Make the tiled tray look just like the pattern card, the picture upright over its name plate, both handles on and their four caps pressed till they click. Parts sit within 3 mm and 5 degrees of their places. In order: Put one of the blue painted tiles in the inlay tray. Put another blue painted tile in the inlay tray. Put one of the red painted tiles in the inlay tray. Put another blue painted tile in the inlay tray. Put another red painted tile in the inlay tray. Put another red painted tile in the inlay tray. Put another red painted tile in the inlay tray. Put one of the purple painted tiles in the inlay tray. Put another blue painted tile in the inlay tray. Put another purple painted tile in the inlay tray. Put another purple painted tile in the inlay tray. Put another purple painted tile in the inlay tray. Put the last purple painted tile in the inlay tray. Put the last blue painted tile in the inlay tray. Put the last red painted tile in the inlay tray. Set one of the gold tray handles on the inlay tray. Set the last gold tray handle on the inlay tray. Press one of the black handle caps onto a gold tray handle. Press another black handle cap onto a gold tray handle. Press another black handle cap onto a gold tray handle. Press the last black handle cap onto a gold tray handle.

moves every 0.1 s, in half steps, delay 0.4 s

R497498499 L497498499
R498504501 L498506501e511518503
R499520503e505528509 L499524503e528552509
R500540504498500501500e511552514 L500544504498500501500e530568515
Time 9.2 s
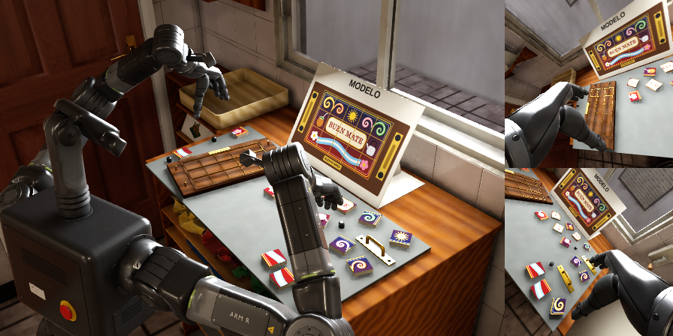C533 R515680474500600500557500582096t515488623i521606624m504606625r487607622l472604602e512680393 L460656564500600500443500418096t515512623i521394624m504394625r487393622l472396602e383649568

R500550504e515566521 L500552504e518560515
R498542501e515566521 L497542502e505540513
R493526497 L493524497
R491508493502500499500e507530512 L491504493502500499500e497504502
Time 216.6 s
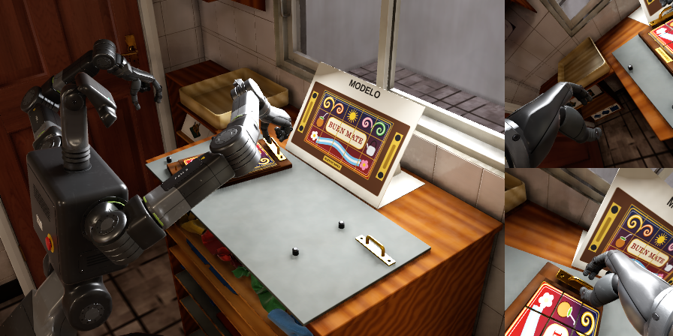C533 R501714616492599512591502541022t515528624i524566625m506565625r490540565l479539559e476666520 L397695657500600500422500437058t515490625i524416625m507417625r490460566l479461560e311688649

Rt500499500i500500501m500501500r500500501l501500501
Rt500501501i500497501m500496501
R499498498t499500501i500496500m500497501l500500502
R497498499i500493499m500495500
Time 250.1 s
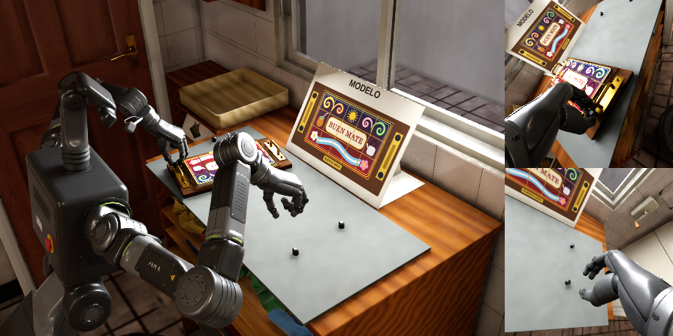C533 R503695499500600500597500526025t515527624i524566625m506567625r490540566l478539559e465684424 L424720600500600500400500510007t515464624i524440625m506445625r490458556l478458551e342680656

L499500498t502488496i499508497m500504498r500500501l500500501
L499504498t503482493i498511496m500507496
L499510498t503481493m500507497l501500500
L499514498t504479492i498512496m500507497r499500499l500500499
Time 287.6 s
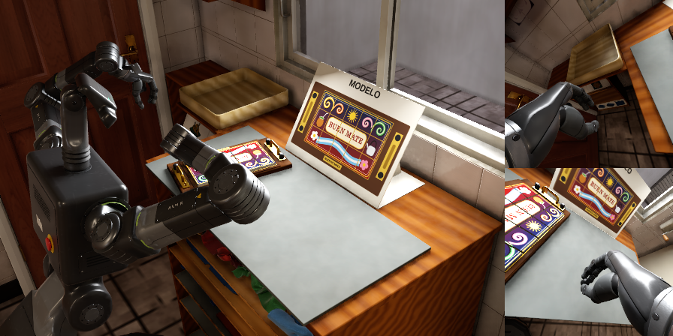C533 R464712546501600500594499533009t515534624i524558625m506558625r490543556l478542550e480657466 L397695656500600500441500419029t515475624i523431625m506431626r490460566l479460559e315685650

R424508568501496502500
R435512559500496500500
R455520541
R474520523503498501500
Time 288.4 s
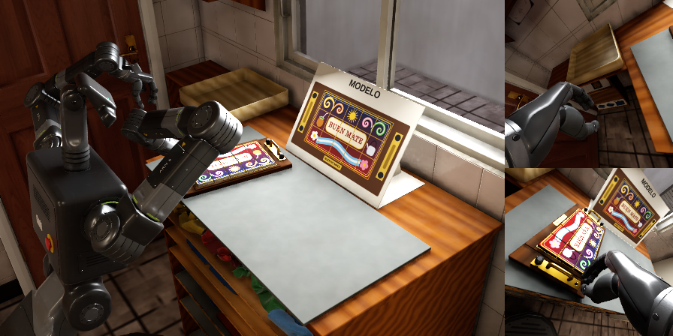C533 R434715574500600499593500538008t515534624i524558625m506558625r490543556l478542550e467646514 L396695656500600500441500419029t515475624i523431625m506431626r490460566l479460559e315685650

hold
hold
R500498496
hold
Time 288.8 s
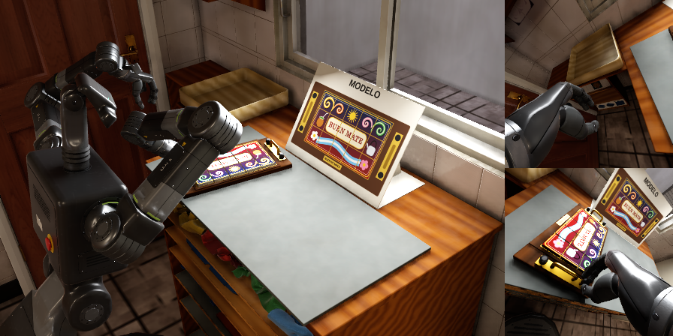C533 R433717576500600500592500538008t515534624i524558625m506558625r490543556l478542550e467647516 L397695656500600500441500419029t515475624i523431625m506431626r490460566l479460559e315685650

R500498496
hold
hold
hold
R500502500499500498500
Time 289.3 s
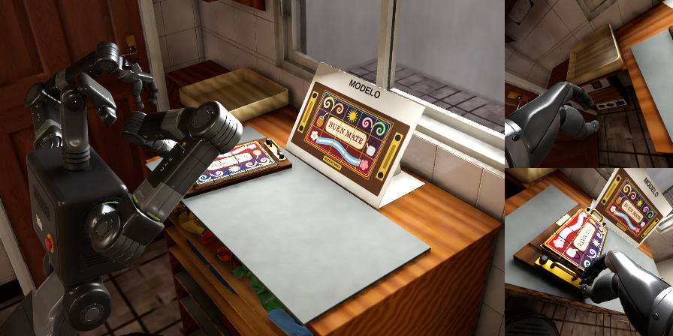C533 R433717575500600500592500538008t515534624i524558625m506558625r490543556l478542550e467647515 L396695656500600500441500419029t515475624i523431625m506431626r490460566l479460559e315685650

R500506500
R499510498
R499510498
R499508498
R498506497
hold
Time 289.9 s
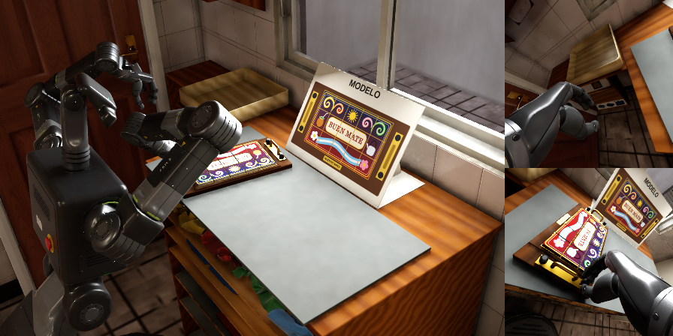C533 R433718576501600499592500538008t515534624i524558625m506558625r490543556l478542550e466647516 L396695656500600500441500419029t515475624i523431625m506431626r490460566l479460559e315685650

hold
hold
R501500497501500502500t502513496i498493497m500493497r500500501l501500501
R499504498t503521492i498489496m499490495
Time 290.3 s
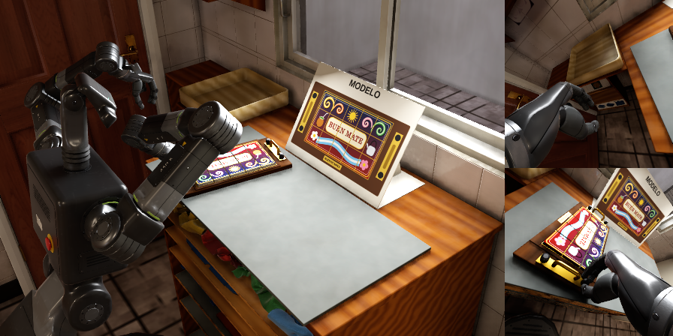C533 R433720576500600500592500538008t515534624i524558625m506558625r490543556l478542550e467648517 L397695656500600500441500419029t515475624i523431625m506431626r490460566l479460559e315685650

R499508498l500500501
R499510498t503521492i498489496m500490495
R501512497r500500499
R501514497l500500499
R499514498
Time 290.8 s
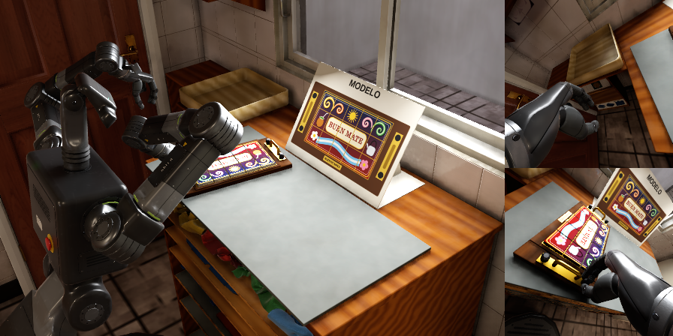C533 R433721576500600500592500538006t516536624i524557625m506557625r490543556l478542551e467648517 L397695656500600500441500419029t515475624i523431625m506431626r490460566l479460559e315685650

hold
hold
R497510499
R497502499
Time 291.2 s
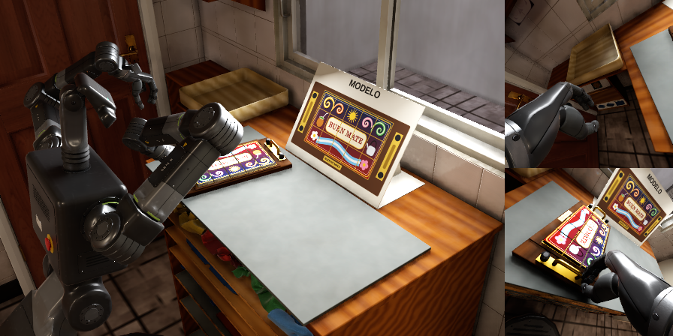C533 R433722576500600501592500538006t516536624i524556625m507556624r490543556l478542551e467649518 L396695656500600500441500419029t515475624i523431625m506431626r490460566l479460559e315685650

R497496499
R499494498
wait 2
Rt501511497i499495498m499495498
R499494498t500499500i500499500m500499500
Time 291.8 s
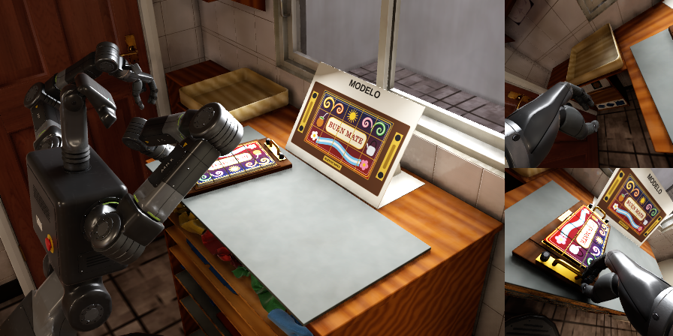C533 R433722576500600500592500538006t516536624i524556625m507557624r490543556l478542551e467649518 L397695656500600500441500419029t515475624i523431625m506431626r490460566l479460559e315685650

R499492498i500501500m500501500
R499490498t500499500i500502500m501502500
Rt500499499i500502499m500502499
Rt500498499i500502499m500502499
Rt500491500i499509500m500509500r500499504l501499503
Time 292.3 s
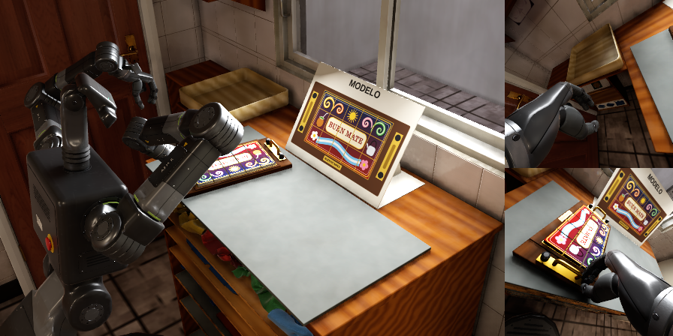C533 R433722576500600500592500538007t516535624i525556625m506557625r490543556l478542551e467649518 L396695656500600500441500419029t515475624i523431625m506431626r490460566l479460559e315685650

Rt499492501i499509501m500511500l500499503
Rm500507501r500498507l501498506
R501496497t499499500m500501500l500499503
R507482491t500497500i500504500m500502500r500500504
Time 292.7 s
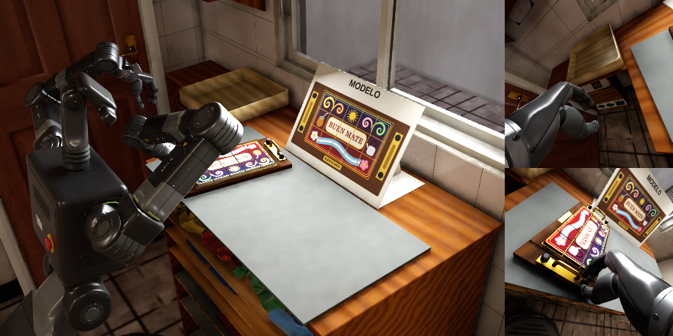C533 R433721576500600500592500538012t516533624i525559625m507560625r490543556l478542551e467648517 L396695656500600500441500419029t515475624i523431625m506431626r490460566l479460559e315685650

R517462485r500500502l500500502
R539444472t500497500r500500502
R563436460500502500500e525486413
R584432445500504500500r500500502l501500502e531494391
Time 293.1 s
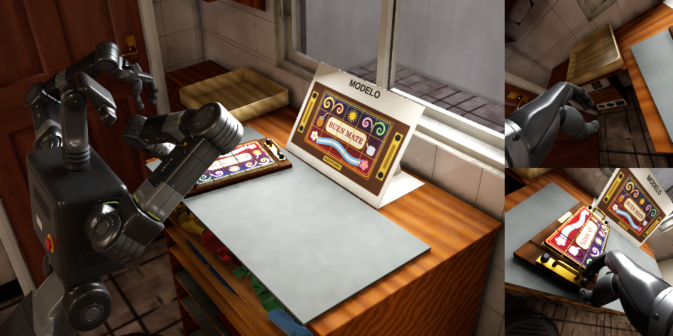C533 R433720576500600500592500538029t515525624i524568626m507570625r490541562l478540556e467648517 L396695656500600500441500419029t515475624i523431625m506431626r490460566l479460559e315685650

R592432440500504500500e531504384
R601432435500504500500e526514380
R603434434500504500500l500499501
R596440438499504498500
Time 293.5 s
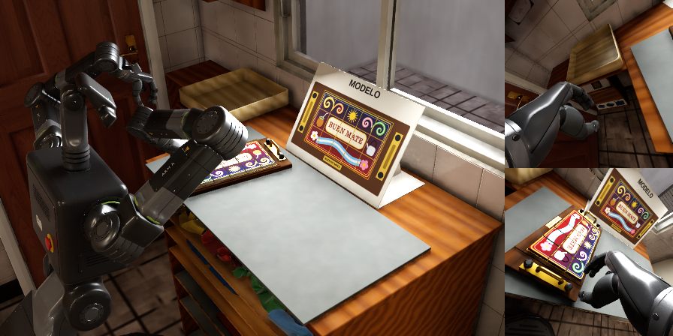C533 R438712573500600500592500538034t515522624i524571625m507572625r490541565l478540558e471646505 L396695656500600500441500419029t515475624i523431625m506431626r490460566l479460559e315685650

R588442445499504498500
R568456457
R545470471
R523484484
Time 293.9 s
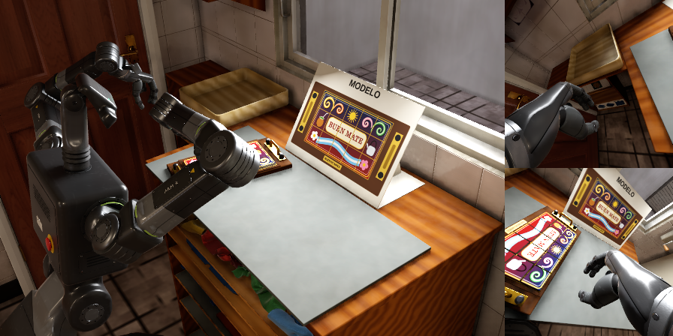C533 R460697559499600500594501535035t515522624i524572625m507572625r490541566l479539559e476649481 L397695656500600500441500419029t515475624i523431625m506431626r490460566l479460559e315685650

hold
R500498496502502499500
R498498497
hold
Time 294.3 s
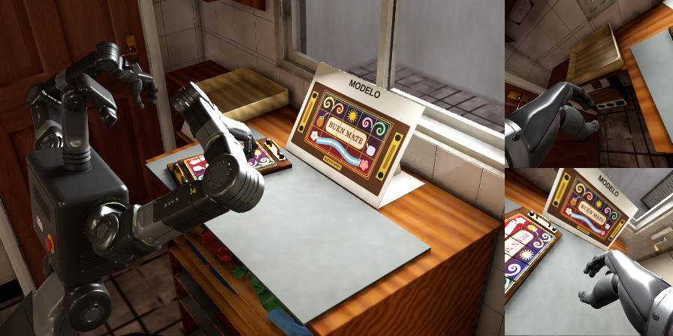C533 R475688550499600500594501534035t515522624i524572625m507572625r490541566l479539560e478653468 L397695656500600500441500419029t515475624i523431625m506431626r490460566l479460559e315685650

hold
hold
hold
hold
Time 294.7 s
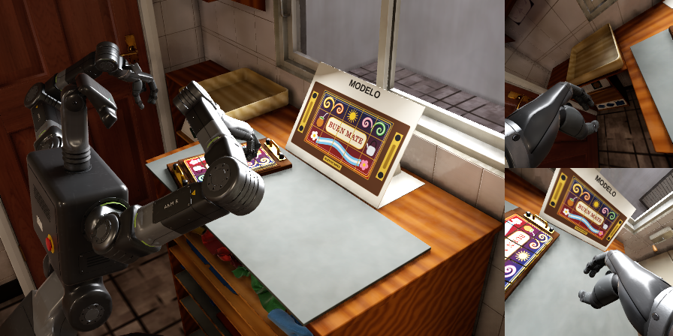C533 R476688549500600500594500533035t515522624i524572625m507572625r490541566l479539560e478653467 L396695656500600500441500419029t515475624i523431625m506431626r490460566l479460559e315685650

hold
hold
hold
hold
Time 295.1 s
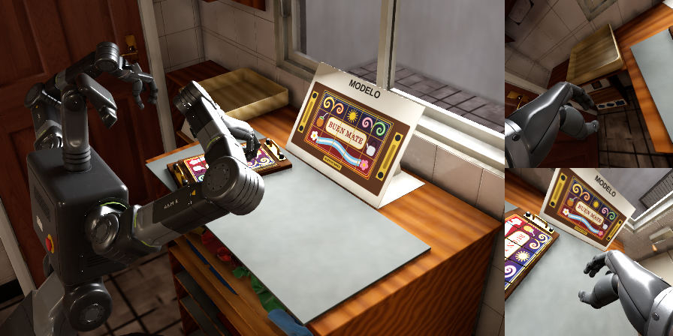C533 R476688550500600500594500533035t515522624i524572625m507572625r490541566l479539560e478653467 L397695656500600500441500419029t515475624i523431625m506431626r490460566l479460559e315685650

hold
hold
hold
hold
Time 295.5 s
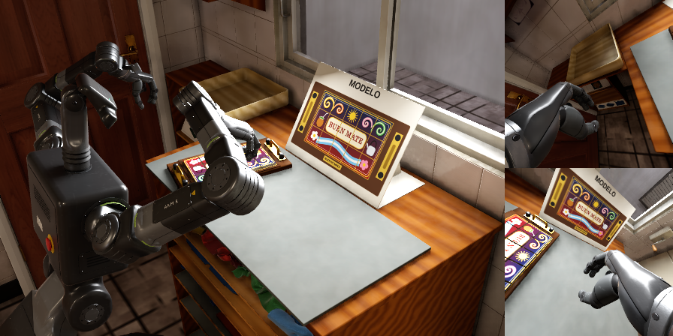C533 R476688550500600500594500533035t515522624i524572625m507572625r490541566l479539560e478653467 L397695656500600500441500419029t515475624i523431625m506431626r490460566l479460559e315685650

done
